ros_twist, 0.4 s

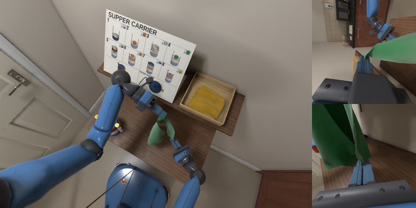R 483 -75 170, 52 79 -32, 83 -55 0, 6. L 502 15 428, -7 -88 -46, 9 46 -88, 2. Base. Camera 293 -51 1037, 36 17 -92, 47 -88 2

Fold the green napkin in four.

right_twist: {linear: {x: 0.000, y: 0.000, z: 0.000}, angular: {x: 0.00, y: 0.00, z: 0.00}}
right_gripper: {position: 0.006}
left_twist: {linear: {x: 0.000, y: 0.000, z: 0.000}, angular: {x: 0.00, y: 0.00, z: 0.00}}
left_gripper: {position: 0.003}
cmd_vel: {linear: {x: 0.000, y: 0.000}, angular: {z: 0.000}}
